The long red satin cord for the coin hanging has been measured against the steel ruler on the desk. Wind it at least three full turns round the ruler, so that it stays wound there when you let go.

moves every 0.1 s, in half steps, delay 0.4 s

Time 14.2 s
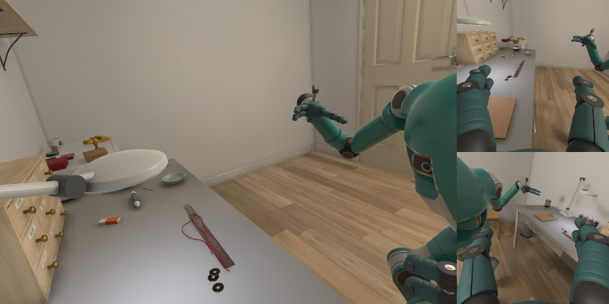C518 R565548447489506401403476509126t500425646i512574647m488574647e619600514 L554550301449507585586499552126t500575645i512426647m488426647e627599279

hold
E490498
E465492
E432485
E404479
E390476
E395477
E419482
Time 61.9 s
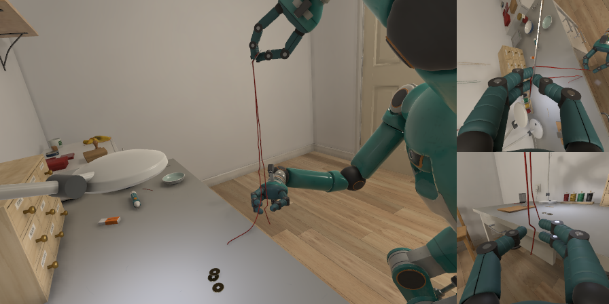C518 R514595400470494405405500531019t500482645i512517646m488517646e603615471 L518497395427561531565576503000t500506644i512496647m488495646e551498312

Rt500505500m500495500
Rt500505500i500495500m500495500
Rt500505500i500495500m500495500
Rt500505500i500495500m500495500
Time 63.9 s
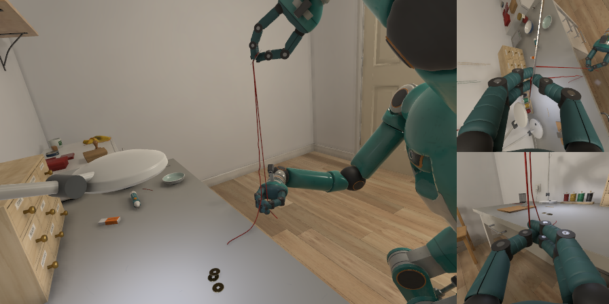C518 R514595400470494405405500531000t500503643i512500645m488499645e603615471 L518497395427561531565576503000t500506644i512496647m488495646e551498312

R517484532496500501500 L478502504
R528470556496502501500 L462506506499500498500
R539456572494502502500 L450508508501500496500
R545446579494502502500 L444512508501500496500
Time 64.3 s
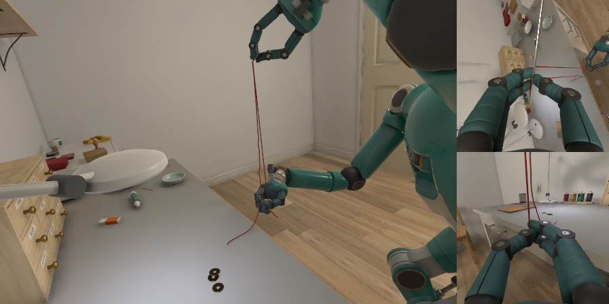C518 R515595401470493405405500531000t500503643i512500645m488499645e603615471 L517497395427561531565576503000t500506644i512496647m488495646e551498312

R546440576496504501500 L442516508499500496500
R549434569498506501500 L443522510499500496500
R547428564500506500500 L444526509
R545420558502506499500 L444532507501500498500
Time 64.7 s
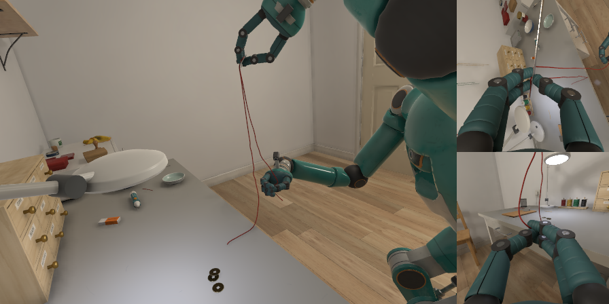C518 R523586416468489406405500533000t500503643i512500645m488499645e610617481 L507499396429563531567574503000t500506644i512496647m488495646e549500314

R543414550504506499500 L444538507501500498500
R538408539506506498500 L448544508499500496500
R533402528507506496500 L454548507e490516503
R528398517509506495500 L460554505501500498500
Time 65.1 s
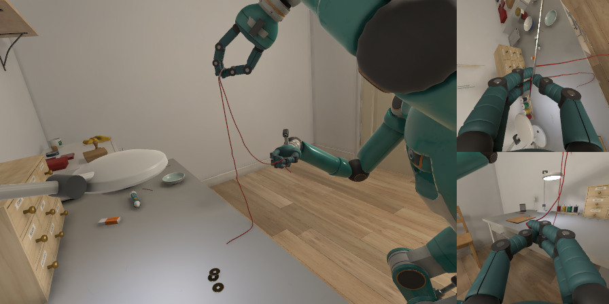C518 R533570431463490408407500537000t500503643i512500645m488499645e616615493 L495505398431565531569572502000t500506644i512496647m488495646e545504316

R522394511511506495500 L466558503501500498500
R512390505513504494500 L472564504
R502390501513502494500 L481566505499500498500
R494390500513500494500 L492568502
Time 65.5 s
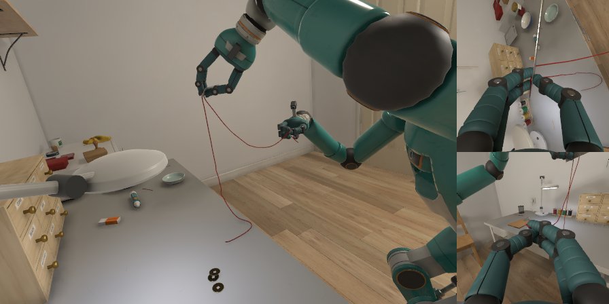C518 R539552437459495409409500541000t500503643i512500645m488499645e615608503 L485514400432567530571571502000t500506644i512496647m488495646e543507317

R486390502514498492500 L502570501
R474394503514498492500e432382501 L515570500
R460398505515496494500 L527570499
R444406507513494494500 L540566495
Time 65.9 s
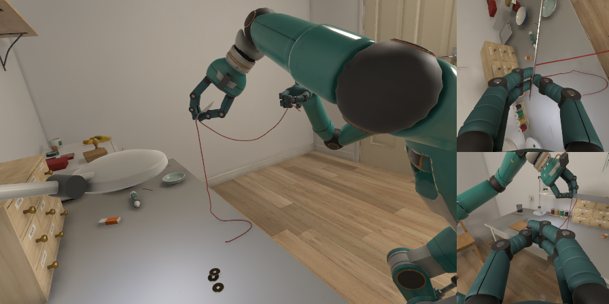C518 R541528438457506410410500543000t500503643i512500645m488499645e603588515 L480528401433568530572570502000t500506644i512496647m488495646e541513316

R432416509512492497500 L553560496501502498500
R417432509510490497500 L563548495e512504476
R408446512508490498500 L569538493
R408466512504490499500 L569522493
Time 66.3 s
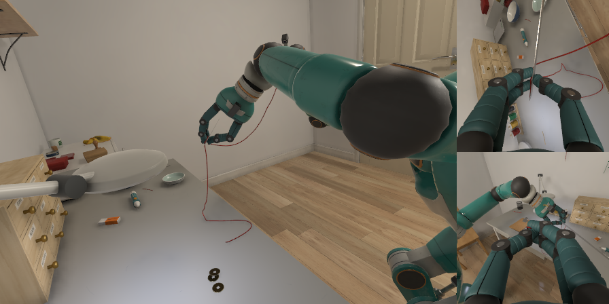C518 R532503439461520410408500540000t500503643i512500645m488499645e585556514 L486545401433568530572570502000t500506644i512496647m488495646e541519311

R410484511502492499500 L567510494
R413500510500494500500 L561498495
R424512509497496503500 L555490495
R430520509497496503500 L549486497
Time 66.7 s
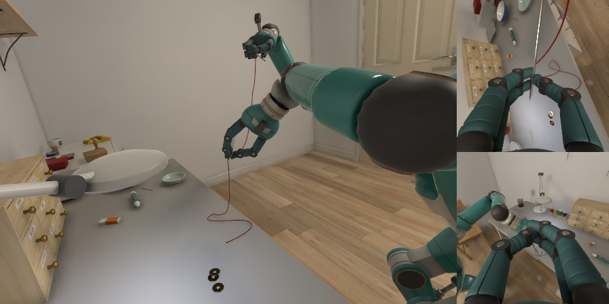C518 R513492441470527408405500531000t500503643i512500645m488498645e574536502 L500554399434568531572569502000t500506644i512496647m488495646e543520306

R432530511494504502500 L549480497
R434542508492516502500 L551470496
R432560511490526503500 L549458497e511468503
R438570509489532505500 L545448498
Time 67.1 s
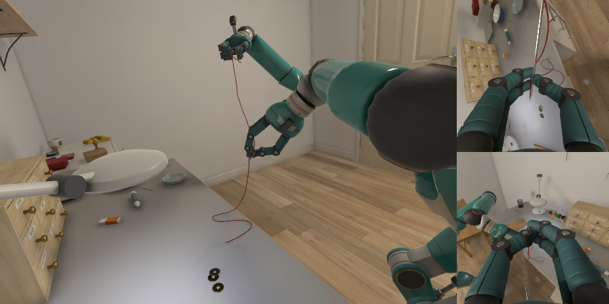C518 R498493443474526407404500527000t500503643i512500645m488498645e571527493 L511552398434568531572569502000t500506644i512496647m488495646e544519305

R450582508487532506500 L539438497
R460594505485526506500 L532430497
R472604504484518509500 L522424498
R484608502482510511500e524614512 L512420499
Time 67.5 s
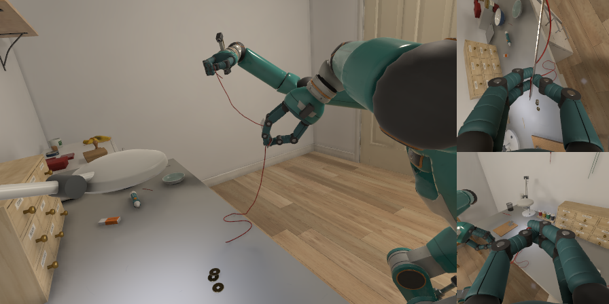C518 R482506445459519411409500542000t500503643i512500645m488498645e568535491 L523543397434568531572569502000t500506644i512496647m488495646e546512306

R501608504482500511500 L498420501
R515608502484488509500 L486420502
R529602500484480509500 L475426501
R541592497486472508500 L467434501e504482513
